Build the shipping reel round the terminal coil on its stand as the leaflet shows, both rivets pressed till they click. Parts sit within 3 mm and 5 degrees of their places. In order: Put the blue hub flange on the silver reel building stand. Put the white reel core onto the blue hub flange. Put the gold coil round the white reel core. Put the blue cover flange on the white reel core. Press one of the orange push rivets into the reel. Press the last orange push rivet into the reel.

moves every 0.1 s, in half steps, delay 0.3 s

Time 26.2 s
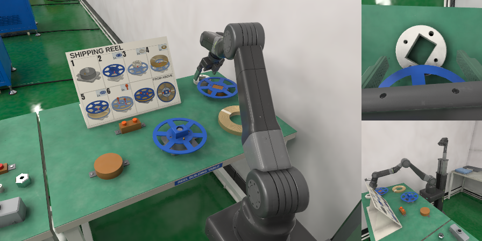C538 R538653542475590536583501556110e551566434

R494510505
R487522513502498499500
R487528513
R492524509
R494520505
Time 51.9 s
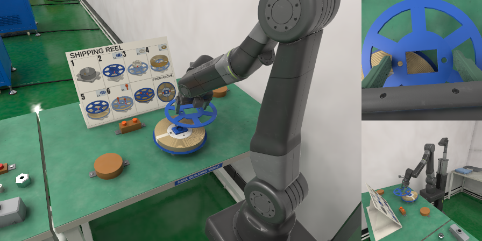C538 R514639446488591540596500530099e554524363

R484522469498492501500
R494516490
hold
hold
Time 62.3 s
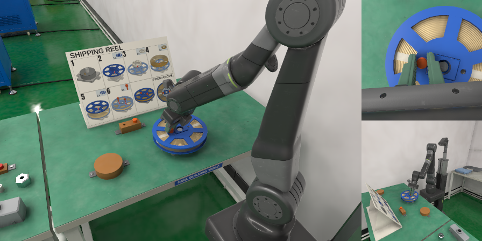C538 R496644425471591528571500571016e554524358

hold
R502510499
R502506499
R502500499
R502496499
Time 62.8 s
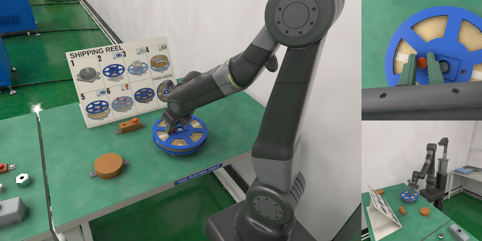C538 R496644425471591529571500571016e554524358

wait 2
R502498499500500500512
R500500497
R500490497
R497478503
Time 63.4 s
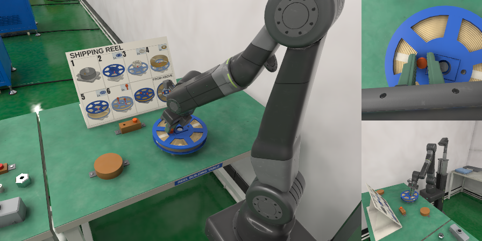C538 R496644425471591528570500571016e554524358

R479466515
R454464533498502501500
R432478549
R416494562499502498504
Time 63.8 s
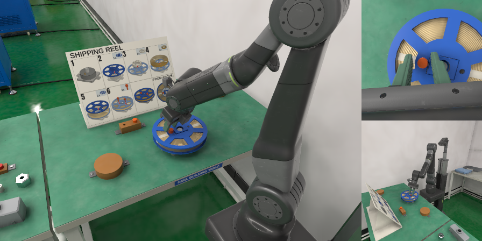C538 R496641425471591528570500571028e555524357

R410510564
R413520562500502500500
R424532553501502502500
R438542544
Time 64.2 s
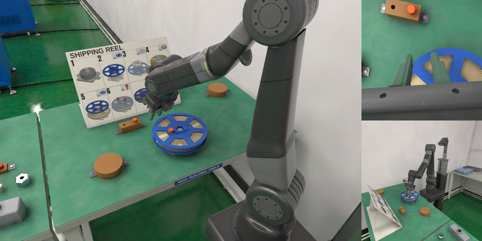C538 R480637437472592528572501570028e546526364

R459538529
R479524515
R494510505
R500502500
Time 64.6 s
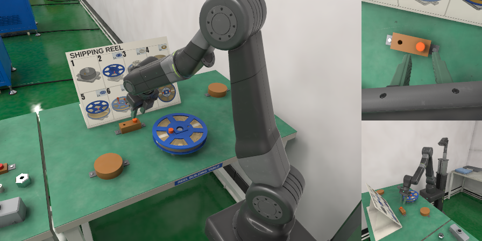C538 R464645448472592528572501569032e529533376

hold
hold
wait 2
R503496497
hold
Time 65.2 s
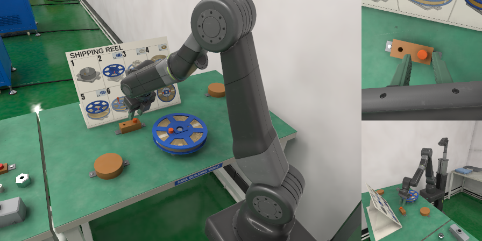C538 R462647449472592528572501569032e526535378

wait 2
R495512507502502499500
R489526515
R492530512
R499524506
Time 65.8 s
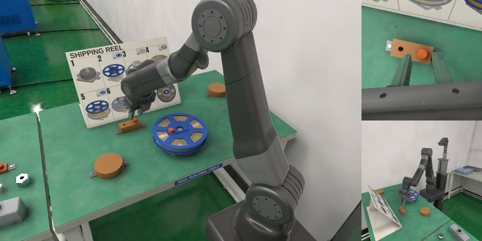C538 R462647449472592528572501569032e526535378

R503512500
hold
R502498499
R502498499501500502468
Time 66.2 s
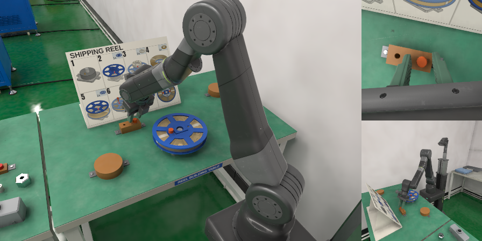C538 R460653451473592529573500569032e521538382

hold
R502498499500500500500
hold
hold
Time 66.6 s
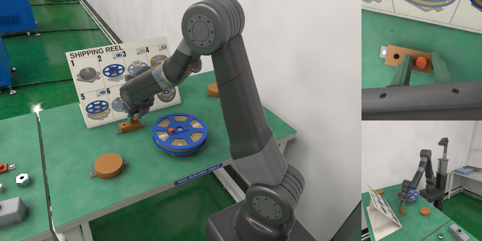C538 R460654451472592529573500569032e521538382

hold
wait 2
R503472497
R503442497498500501500
R506418498
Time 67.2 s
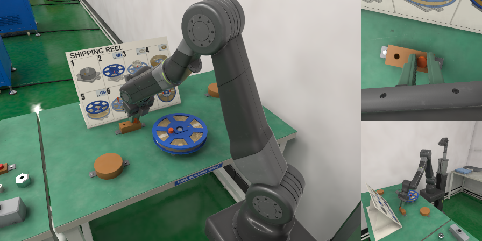C538 R460653451472592529573500569016e521538382

R515412496
R544428484499504498500
R572452474500506500500
R591476468500506500500
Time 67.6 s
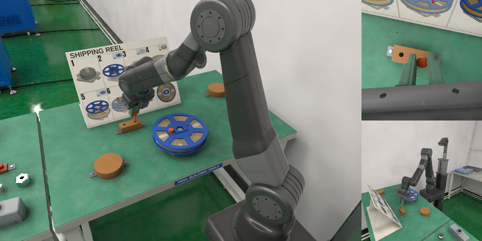C538 R461643451472592529573501569016e527534378

R597492466500508500500
R597498466500508500500
R597500466500508497500
R595500467500508497500
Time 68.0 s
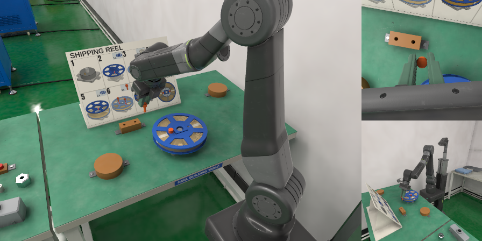C538 R474632446473592529575501566016e540528369

R595500467499508498500
R590504467500506500500
R578512472500506500500
R553520482
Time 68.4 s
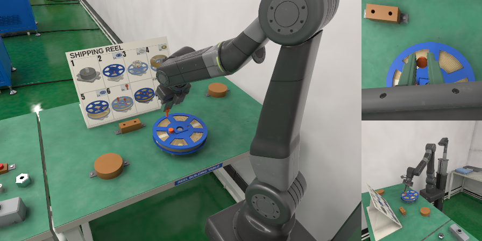C538 R495632439475592531579500561016e554524360

R526524491499502498500
R509516498
R502506499
hold
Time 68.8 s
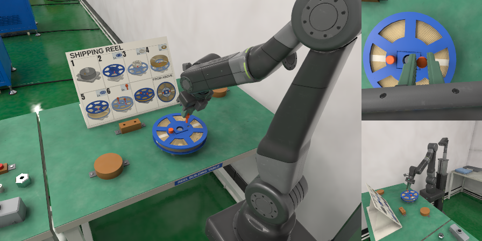C538 R512634433476592532581501558016e563523352

R500500500
hold
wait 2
R498500501
hold
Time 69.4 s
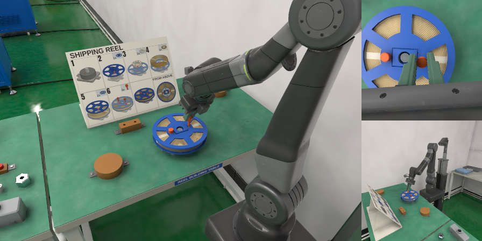C538 R513636433477592532582501558016e562523353

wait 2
R500504500
R500508500
R500510500
R502510499500500497500
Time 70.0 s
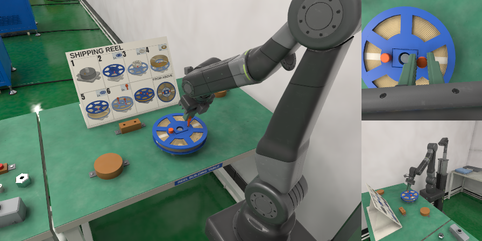C538 R513636433477592532582501558016e562523353

R502512499
R500512500500500500500
R500510500
R502510499
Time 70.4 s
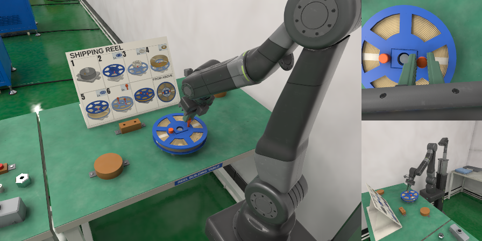C538 R513638433477592532582500558016e561523355

R502512499
R500512500
R500510500
R500510500
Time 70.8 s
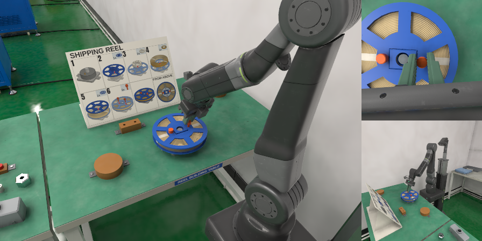C538 R513641433477592532582500558016e559523356

R500510500
R500510500
R502514499
R502518499
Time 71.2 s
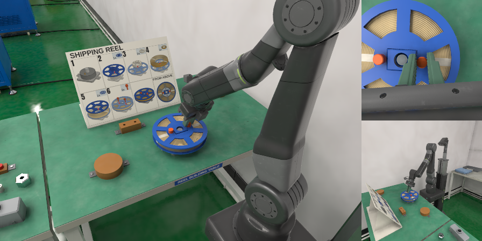C538 R513644433477592532582500558016e558523358

R502518499
hold
R500512500
R500506500
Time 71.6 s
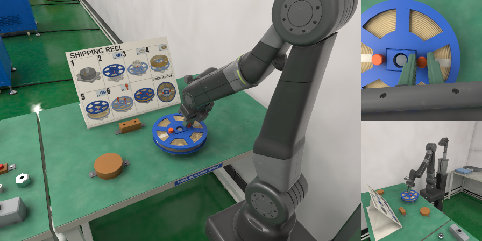C538 R513644433477592533582500558016e557523358

R502502499
R502498499
hold
hold
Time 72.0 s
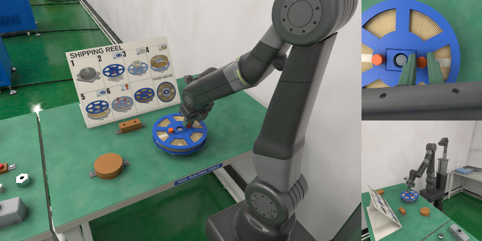C538 R513644433477592533582500558016e557524358

R502500499500500500512
hold
R500484497
R502462496497500500540
R506430492498500501540
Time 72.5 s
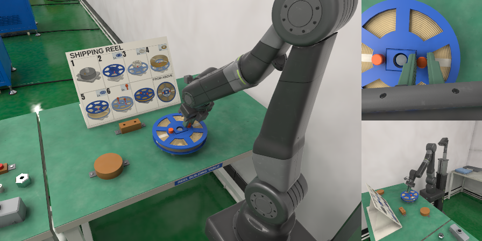C538 R513644433477592532582500558016e557524358

R511416488500500500540
R511420485500500500540
R508432485500500500531
R507452489
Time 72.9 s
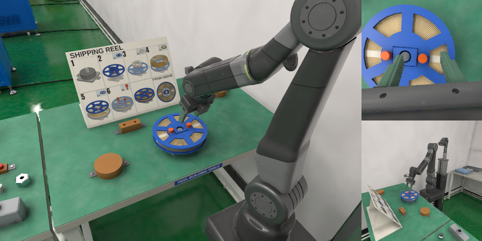C538 R514634432477592532582501558068e563523352

R505472493
R502488499
R500496500
hold
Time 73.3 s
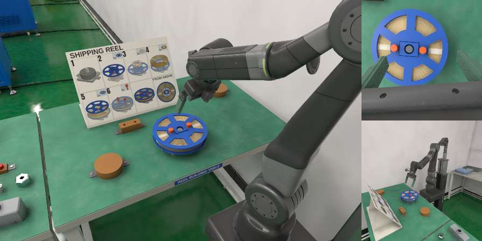C538 R516620429477592532582500558110e573523342

hold
hold
hold
hold
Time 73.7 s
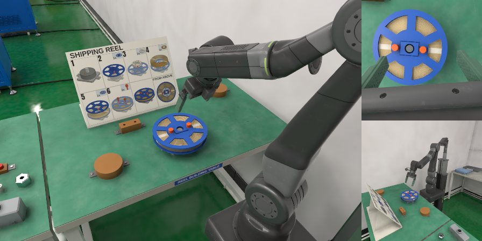C538 R516619429477592532582500558110e574523341

hold
hold
hold
hold
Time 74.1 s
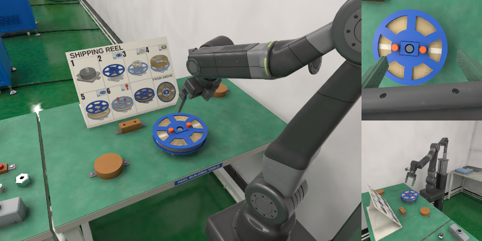C538 R516619429477592532582500558110e574523341

hold
hold
hold
hold
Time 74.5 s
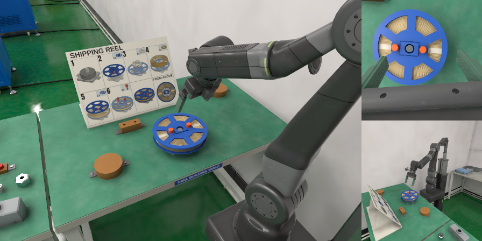C538 R516619429477592532582500558110e574523341

done
